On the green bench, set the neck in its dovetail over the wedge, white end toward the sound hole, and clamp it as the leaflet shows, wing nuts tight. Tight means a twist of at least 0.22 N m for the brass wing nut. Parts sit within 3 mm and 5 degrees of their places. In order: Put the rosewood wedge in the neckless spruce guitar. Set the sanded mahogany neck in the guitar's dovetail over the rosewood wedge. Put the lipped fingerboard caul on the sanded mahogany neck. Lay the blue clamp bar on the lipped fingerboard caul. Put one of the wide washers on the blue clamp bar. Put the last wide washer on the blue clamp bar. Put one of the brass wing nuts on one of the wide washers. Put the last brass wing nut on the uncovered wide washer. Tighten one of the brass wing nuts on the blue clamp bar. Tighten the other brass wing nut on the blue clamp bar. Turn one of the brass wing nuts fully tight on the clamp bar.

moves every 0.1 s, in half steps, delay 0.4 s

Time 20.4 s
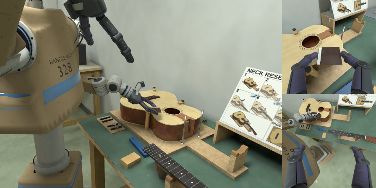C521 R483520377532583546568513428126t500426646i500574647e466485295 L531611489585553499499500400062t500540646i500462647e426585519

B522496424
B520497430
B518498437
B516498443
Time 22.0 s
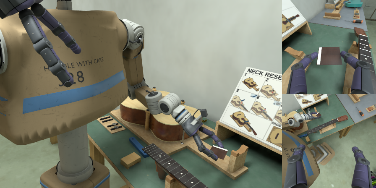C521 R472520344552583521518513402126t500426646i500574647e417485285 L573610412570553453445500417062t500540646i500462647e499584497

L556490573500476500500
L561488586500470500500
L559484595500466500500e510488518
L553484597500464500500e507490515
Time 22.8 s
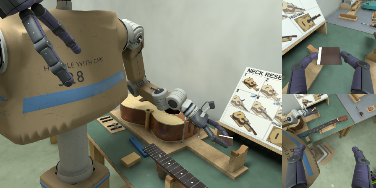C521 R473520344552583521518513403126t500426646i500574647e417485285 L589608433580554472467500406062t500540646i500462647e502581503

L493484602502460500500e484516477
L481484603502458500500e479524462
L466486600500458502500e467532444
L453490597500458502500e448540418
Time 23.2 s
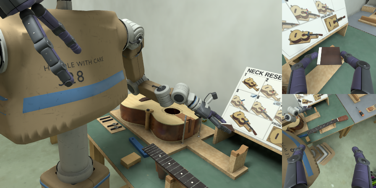C521 R473520344552583521518513403126t500426646i500574647e417485285 L595605454584554494493499400062t500540646i500462647e499581504

L438498594502460501500e427540398
L427506591502460501500e414532395
L420516582502462500500e412514414
L415524577502464500500e416498448
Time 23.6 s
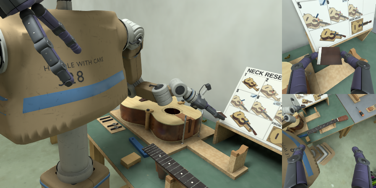C521 R473520344552583521518513402126t500426646i500574647e417485285 L590602475582554516521498402062t500540646i500462647e492586495

L417532568502468500500e423484487
L425538558500474500500
L451544538500484500500
L481542515
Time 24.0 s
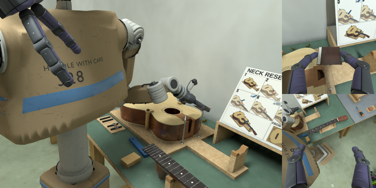C521 R473520343552583521518513403126t500426646i500574647e417485285 L575603493575555537545498411062t500540646i500462647e474589481

L495532503500496500500
L498520500500498500500
L498510500
L499502502
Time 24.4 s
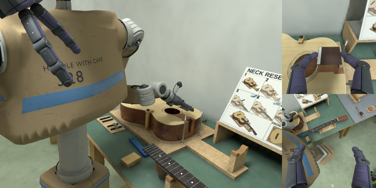C521 R472520344552583521518513403126t500426646i500574647e417485285 L563611503569554548558499419062t500540646i500462647e464584485

hold
hold
hold
hold
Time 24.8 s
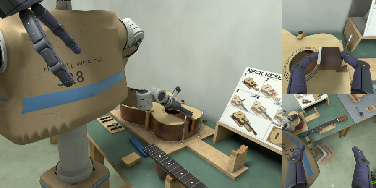C521 R473520343552583521518513403126t500426646i500574647e417485285 L562616503568554549559499419062t500540646i500462647e463584485

L500498500
L502498500
hold
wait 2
L494508501499502502500
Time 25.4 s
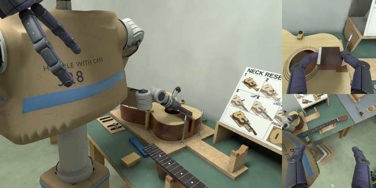C521 R473520344552583521518513403126t500426646i500574647e417485285 L563615503568554549559499419062t500540646i500462647e464584485

L488516501
L490518500
L494516501498500500500
L498512500
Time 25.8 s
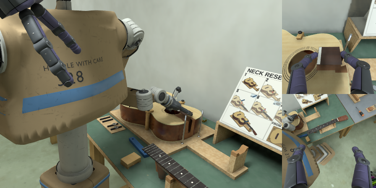C521 R473520343552583521518513403126t500426646i500574647e417485285 L563616503568555549559499419062t500540646i500462647e464584485

L499506502
L499502502
hold
hold
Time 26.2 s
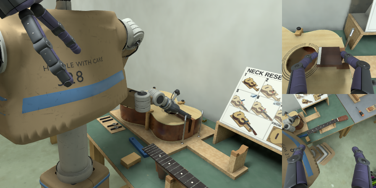C521 R473520344552583521518513403126t500426646i500574647e417485285 L561620502568556548558499419062t500540646i500462647e462583487

L497498503
hold
L497498503
hold
hold
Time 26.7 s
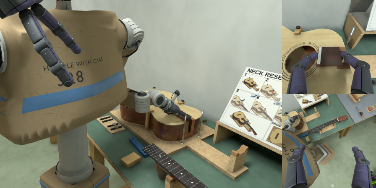C521 R473520344552583521518513403126t500426646i500574647e417485285 L561620503568556548558499419062t500540646i500462647e462583487

hold
Li500501500
Lt500499500i500501500
Lt500502500i500498500
Lt500505500i500495500
Lt500505500i500495500
Li500495500
hold
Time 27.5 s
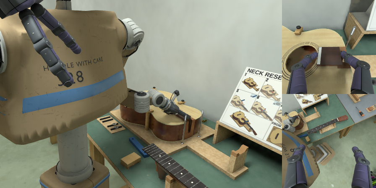C521 R473520344552583521518513403126t500426646i500574647e417485285 L561620503568556548558499419062t500540646i500461647e462583487

hold
L499496502
L499492502
L499480502
L499462502
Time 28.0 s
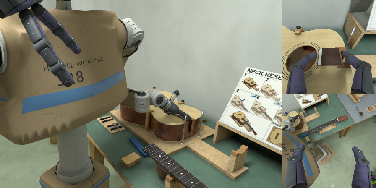C521 R473520344552583521518513403126t500426646i500574647e417485285 L561620503568556548558499419073t500545646i500456647e462583487

L498456500
L498464500
L499480502
hold
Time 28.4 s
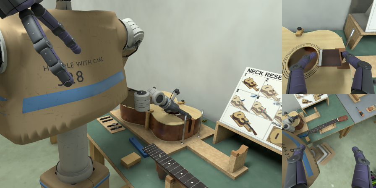C521 R473520344552583521518513403126t500426646i500574647e417485285 L561617503568556548558499419073t500545646i500456647e462583486

L500496502
hold
hold
L509486488501506498500
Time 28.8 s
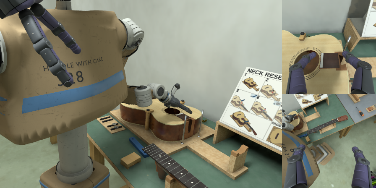C521 R473520343552583521518513403126t500426646i500574647e417485285 L561612503568556548558499419073t500545646i500456647e462584484

L521476468501512498500e518510490
L538478442503522495500
L550488423503530495500
L553496410503536493500
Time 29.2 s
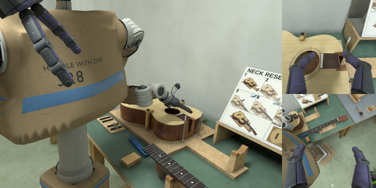C521 R473520344552583521518513403126t500426646i500574647e417485285 L562611502569555547557499418073t500545646i500456647e463584483

L550498406503538493500
L540498409503538493500
L534498408502540491500
L526500408500540492500
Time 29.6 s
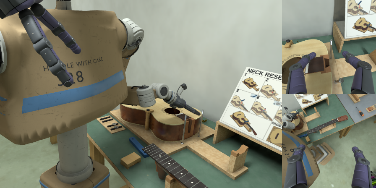C521 R473520343552583521518513403126t500426646i500574647e417485285 L572608487578552534540499409073t500545646i500455647e468587482

L518504410500540492500
L510506411498540492500
L502506411498540492500e527488547
L494508413498540492500
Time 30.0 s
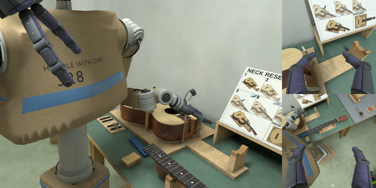C521 R473520344552583521518513403126t500426646i500574647e417485285 L580608467587547513515500401073t500545646i500455647e472587487

L488508412498540492500
L480508414498540492500
L472506416496540493500
L465506420496540493500
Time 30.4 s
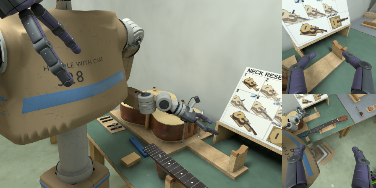C521 R473520344552583521518513403126t500426646i500574647e417485285 L582609448590542489488500401073t500545646i500455647e477585494

L456506418496540493500
L449508420496540493500
L442508419494540493500
L434506421495540495500
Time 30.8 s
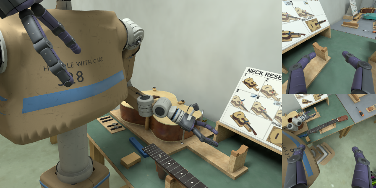C521 R473520344552583521518513403126t500426646i500574647e417485284 L577611429586537464461500408073t500545646i500455647e481584498

L429506424495540495500e521496510
L424506427495538495500e518498506
L425506433495534495500e515502501
L439508448495528497500e509504496
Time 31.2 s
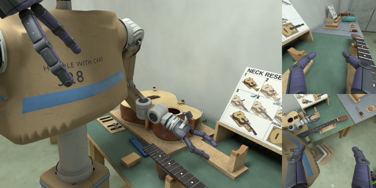C521 R473520344552583521518513403126t500426646i500574647e417485285 L565613411574532441438500422073t500545646i500455647e483583500

L455510467495520497500e507502496
L476512485498510499500
L491514496
hold
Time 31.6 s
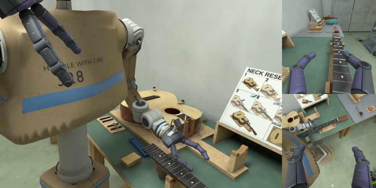C521 R473520344552583521518513403126t500426646i500574647e417485285 L551615397559527424421500438073t500545646i500455647e486583500

L501502504
hold
hold
L500520492504500493500t500496500i500504500
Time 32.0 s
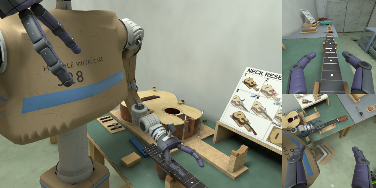C521 R473520344552583521518513403126t500426646i500574647e417485285 L548617395556526422419500442073t500545646i500455647e486584499

L500542484509500486500t500494499i500510499
L501546485507500488500t500497500i500503500
L499536494505500495500t500491499i500512498
L498524500t500501500i500497500
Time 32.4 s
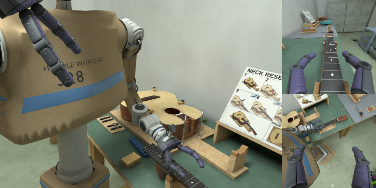C521 R473520344552583521518513403126t500426646i500574647e417485284 L548619394557526422419502442072t500545646i500456647e486584498

L499516502i500497500
hold
hold
hold
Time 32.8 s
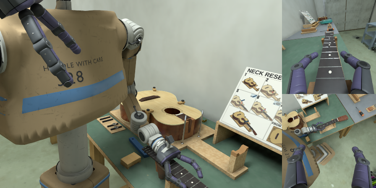C521 R473520343552583521518513403126t500426646i500574647e417485285 L548627392558526423419509442055t500537646i500465646e486586493

hold
Lt500495500i500505500
hold
Lt500495500i500505500
Lt500495500i500505500
Lt500495500i500505500
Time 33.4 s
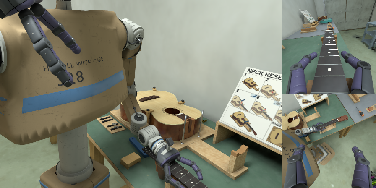C521 R473520343552583521518513403126t500426646i500574647e417485284 L548628392558526423419509442065t500541646i500459647e486587493

Lt500495500i500505500
Lt500495500i500505500
Lt500499500i500501500
L499494502t500490498i500515497
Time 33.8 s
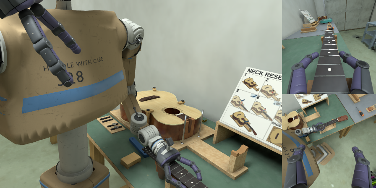C521 R473520343552583521518513403126t500426646i500574647e417485284 L548628392558526423419509442053t500535646i500465647e486587493

L499486502t500479494i500531490
L499474502t500471489i500542482
L500462502i500540482
L500454502t500470489i500541482
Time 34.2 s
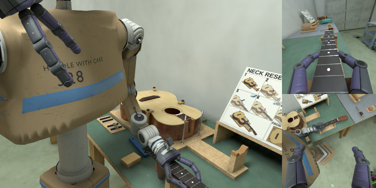C521 R473520343552583521518513403126t500426646i500574647e417485284 L548628392558526423419509442048t500532646i500468647e486587493

L500440500
L498448500
L499468502
hold
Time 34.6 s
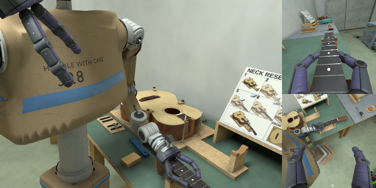C521 R473520343552583521518513403126t500426646i500574647e417485285 L548624392558527423419509442044t500530646i500470646e485586495

hold
hold
L512456518496500499500
L527420535494500499500
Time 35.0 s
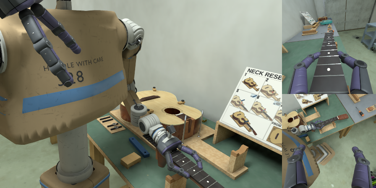C521 R473520344552583521518513403126t500426646i500574647e417485285 L548616392558527423419509442044t500530646i500470646e485585497

L542410556494500499500e545464563
L551430570494500499500e558452573
L560456581492500500500
L567476585
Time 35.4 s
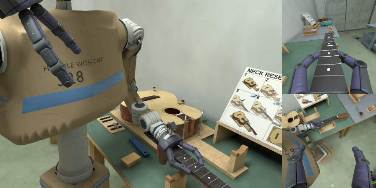C521 R473520343552583521518513403126t500426646i500574647e417485285 L551608395558526423419508442044t500530646i500470646e487583501

L570488589494500499500
L567492587494500499500
L566492589
L567492587
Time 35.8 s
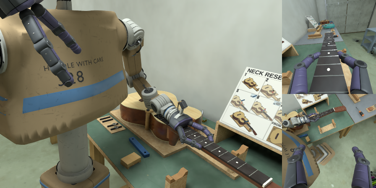C521 R473520344552583521518513403126t500426646i500574647e417485285 L563599411557524422419505442043t500530646i500470646e499571516

L569494587
L569496587
L571496584e527466510
L569496585e526472506
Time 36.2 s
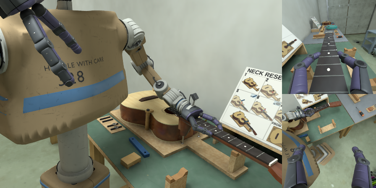C521 R473520344552583521518513403126t500426646i500574647e417485284 L577598429557522421418503443043t500530646i500470646e506557526

L544500584
L519504582
L494504563
L482502539
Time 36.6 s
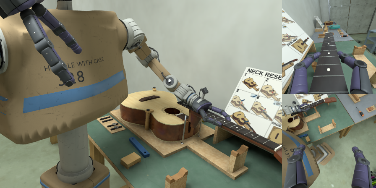C521 R473520344552583521518513403126t500426646i500574647e417485285 L592598447557522421418503443043t500530646i500470646e512549528

L486500518
hold
L498494499
hold
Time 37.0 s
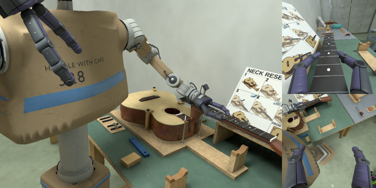C521 R473520344552583521518513402126t500426646i500574647e417485284 L593599461557522421418503442043t500530646i500470646e510546531

hold
hold
hold
L493494497
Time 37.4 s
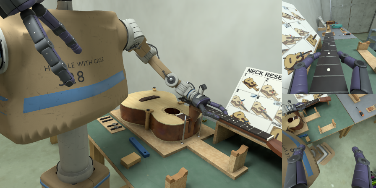C521 R473520344552583521518513402126t500426646i500574647e417485285 L593600462557522421419504442043t500530646i500470646e509546531

hold
hold
L496494499
hold
